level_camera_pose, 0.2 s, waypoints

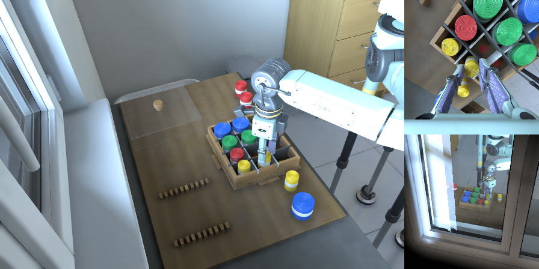R 121 687 614, 0 100 0, 43 0 90, 31. Base. Camera 781, -5 70 71, 100 7 0
R530672403500600500543500590031 B500500500

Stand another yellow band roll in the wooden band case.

R530674403500600500543500590022
